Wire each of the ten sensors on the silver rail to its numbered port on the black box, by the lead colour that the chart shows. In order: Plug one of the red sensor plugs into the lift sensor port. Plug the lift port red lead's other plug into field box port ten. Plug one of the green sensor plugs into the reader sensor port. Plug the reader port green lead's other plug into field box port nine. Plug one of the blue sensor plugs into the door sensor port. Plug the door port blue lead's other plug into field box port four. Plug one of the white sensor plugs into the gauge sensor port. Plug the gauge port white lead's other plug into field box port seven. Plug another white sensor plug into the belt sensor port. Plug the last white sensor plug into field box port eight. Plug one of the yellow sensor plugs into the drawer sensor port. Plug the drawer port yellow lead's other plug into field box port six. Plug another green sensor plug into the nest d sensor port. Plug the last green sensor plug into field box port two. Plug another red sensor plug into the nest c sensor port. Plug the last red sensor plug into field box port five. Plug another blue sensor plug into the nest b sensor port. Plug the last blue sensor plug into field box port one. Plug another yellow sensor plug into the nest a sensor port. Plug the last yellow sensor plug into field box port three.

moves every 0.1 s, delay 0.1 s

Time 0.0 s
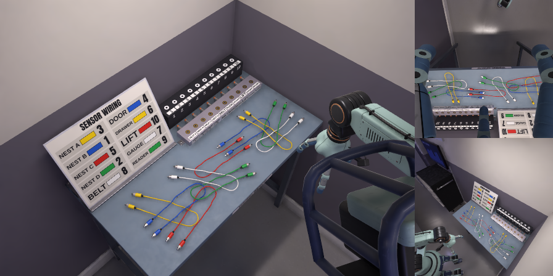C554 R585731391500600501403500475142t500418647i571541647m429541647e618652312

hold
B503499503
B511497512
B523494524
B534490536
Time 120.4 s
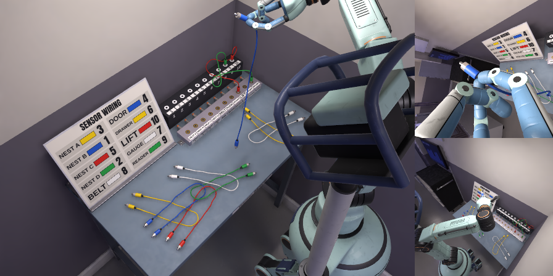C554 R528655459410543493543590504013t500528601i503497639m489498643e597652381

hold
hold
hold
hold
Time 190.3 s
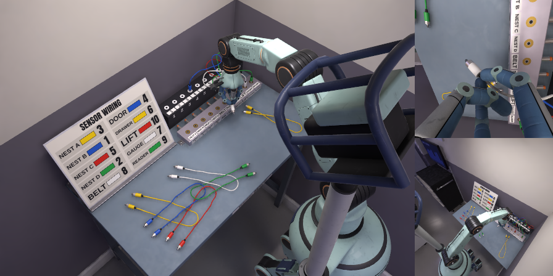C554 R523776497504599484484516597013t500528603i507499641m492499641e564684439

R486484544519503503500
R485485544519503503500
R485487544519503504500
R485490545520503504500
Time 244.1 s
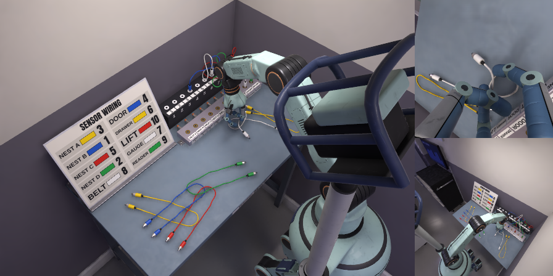C554 R534798487526593474433537565034t500528602i520512646m480512646e559693443

hold
Ri495497500m505497500
hold
hold
hold
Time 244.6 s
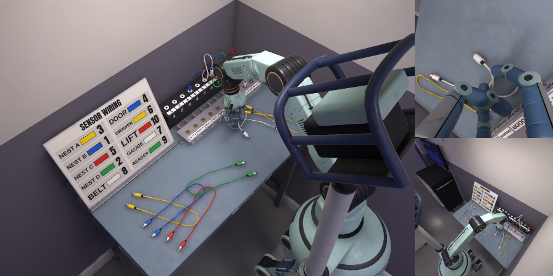C554 R534798487526593474433537565029t500528602i517510646m483510646e559693443

hold
hold
hold
hold
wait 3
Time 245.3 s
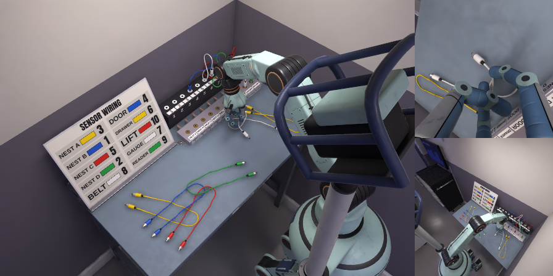C554 R534798487526593474433537565026t500528602i515509646m485509646e559693443

R499493501502498501500
R499488500504496504500
R503490494507493508500
R508495489509490511500
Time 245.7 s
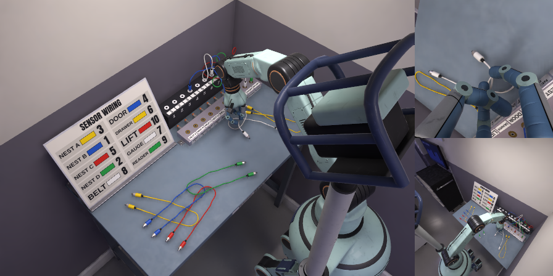C554 R534795487523595479429531563026t500528602i515509646m485509646e560689441

R508503490508491509500
R505510494505495506500
R503513497502498503500
R502511498
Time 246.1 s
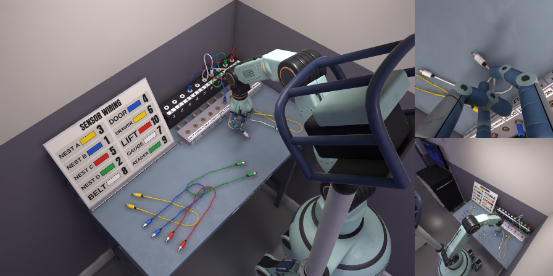C554 R536798484513599490420516558026t500528602i515509646m485509646e565680435

R501506499
hold
R500501500
hold
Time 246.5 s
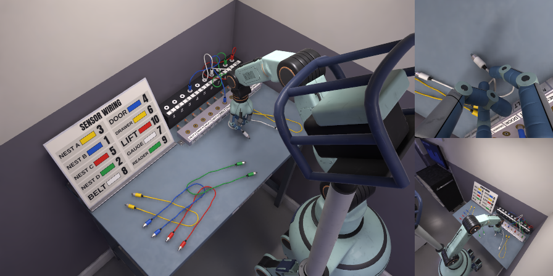C554 R537800483513599491420516557026t500528602i515509646m485509646e565680435

hold
hold
R500503500
R501507499501499500500
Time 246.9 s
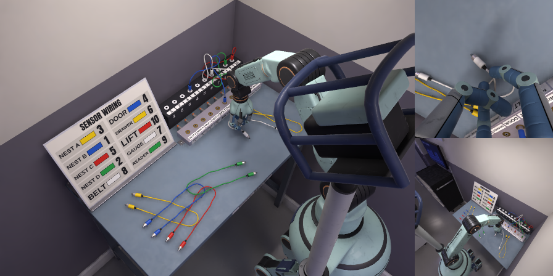C554 R537800483513599491420516558026t500528602i515509646m485509646e565680435

R502510499501499501500
R502511499501500501500
R501511499
R501511499
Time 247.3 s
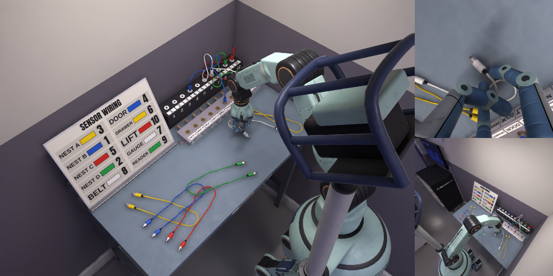C554 R537805483512599492419514557026t500528602i515509646m485509646e564682436

R501508499
R501504500
R500502500
hold
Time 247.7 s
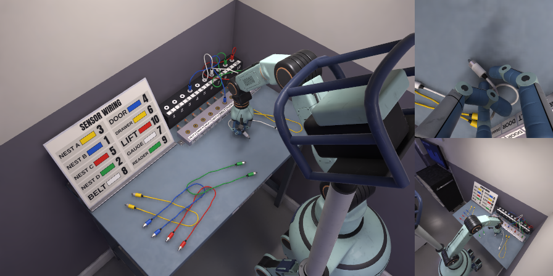C554 R538808483512599492419514557026t500528602i515509646m485509646e563683437

hold
hold
Ri491495499m509495499
Ri483490490m516490490
Ri484490490m516490490
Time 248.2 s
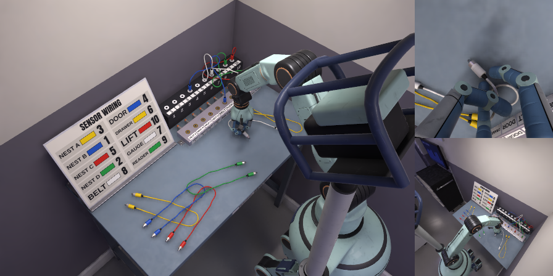C554 R538808483512599492419514557024t500528602i514508646m486508646e563683437

Ri484491489m516491489
Ri482495488m518495488
Ri481498488m519498488
Rt500500499i481500489
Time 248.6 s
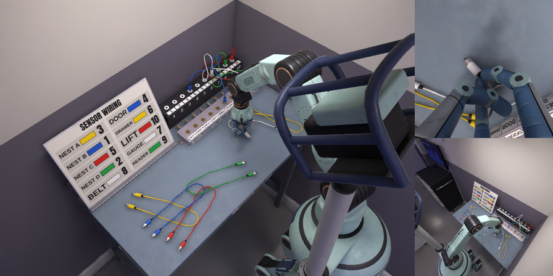C554 R538808483512599492419514557013t500528602i508499642m492499642e563683437

Rt500500498m518500489
hold
Ri482499489m518499489
hold
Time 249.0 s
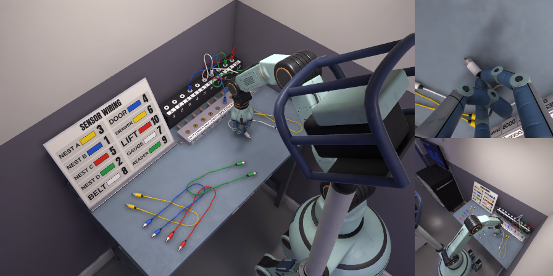C554 R538808483512599492419514557012t500528600i507500642m492500642e563683437

hold
R500487500
R500474500501500500500
R498468502509502497500
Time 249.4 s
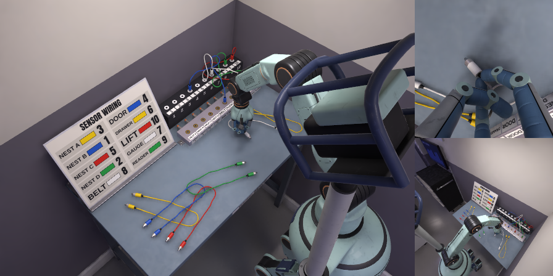C554 R538806483512599492419514557012t500528600i507500642m492500642e564682436

R495468505517504493500
R491472508522506493500
R487476512525507495500
R485480515526507499500
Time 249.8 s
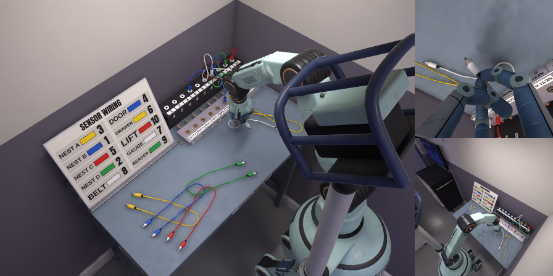C554 R536792486519597513423506564012t500528600i507500642m492500642e565674427

R484482518526507503500
R483484519525507507500
R482486521524507511500
R481488522522506515500
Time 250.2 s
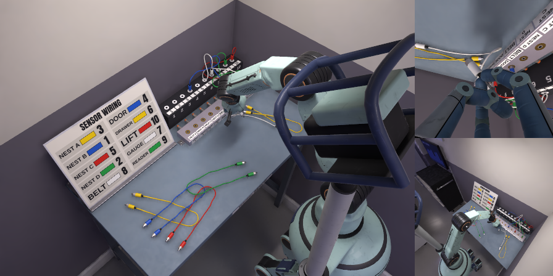C554 R530785493519589542430482569012t500528600i507500641m493500642e564671420

R481491523520505518500
R481494523517505521500
R480497524513504523500
R481504524508504525500
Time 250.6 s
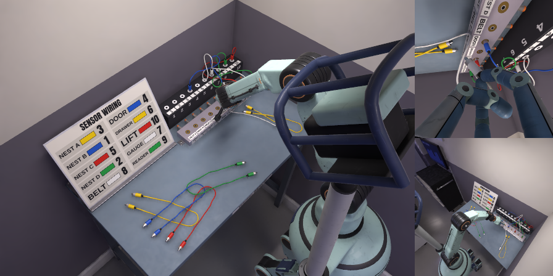C554 R519779504502573568449442563012t500528600i507500641m493500642e563671420

R484511522504504525500
R489519515500502520500
R495524508498501513500
R499523503498501507500
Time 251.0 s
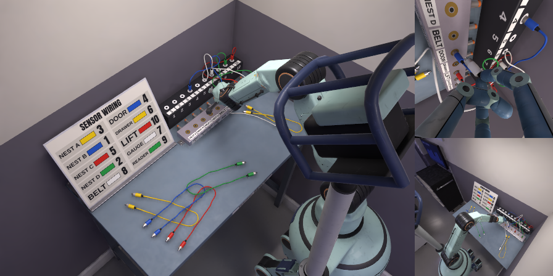C554 R511783513482566573475425561012t500528600i506500641m493500641e561675426

R501517501
R501509500
hold
hold
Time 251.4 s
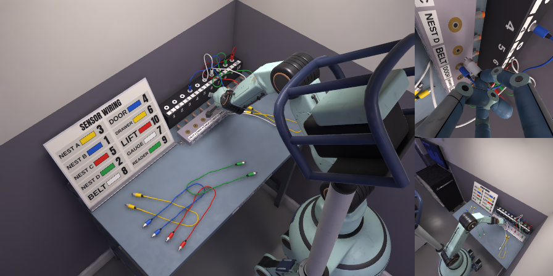C554 R511790513479566572480425563012t500528600i506500641m493500641e559679429

hold
R499503500
R499506500500500499500
R500508500
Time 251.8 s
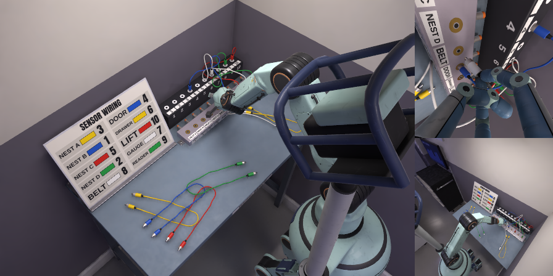C554 R511790513479566572480425563012t500528600i506500641m493500641e559680430

R500508500500500499500
R500506500
R500504500
R500502501
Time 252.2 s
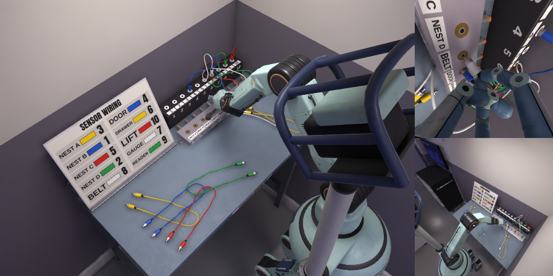C554 R511794513480566572479425563012t500528600i506500641m493500641e558681431

hold
R500500500
hold
hold
R500502499501500499500
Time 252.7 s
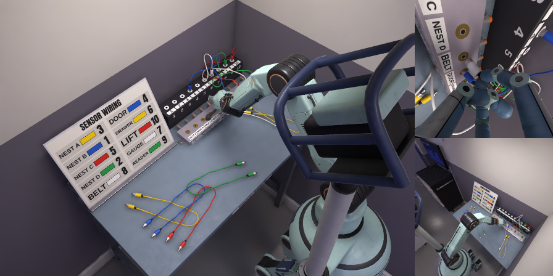C554 R511794514480566572479425563012t500528600i506500641m493500641e558682431

R500503499
R499504499
R500504500
R500504500
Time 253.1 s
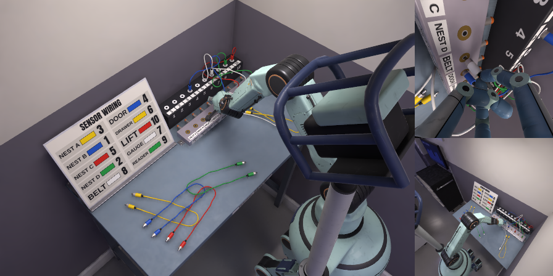C554 R511795513480566573478425562012t500528600i506500641m493500641e557683431

R500505499
R500507499
R501509499
R501511499t500500502
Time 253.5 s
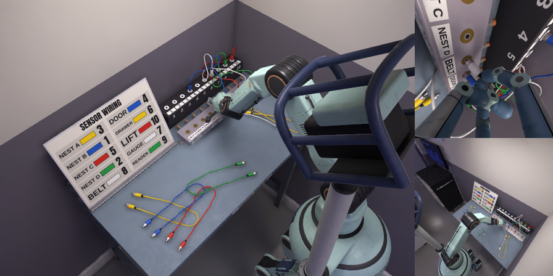C554 R511796513480566573478425562012t500528600i506501641m493501642e556684432

R500512499t500499500
R500513499i482494488m518494488
R501514499t500500499i482492488m518492488
R501514499
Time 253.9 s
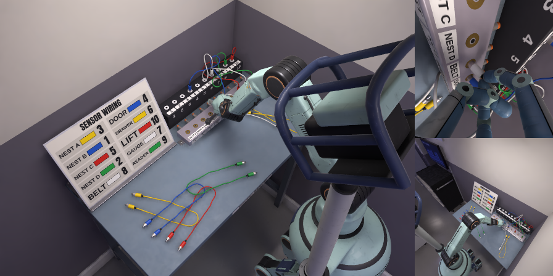C554 R511799512480565573479424562014t500527601i507505642m492505642e555685433

R500515499499500499500i482493488m519493488
hold
hold
R500507501
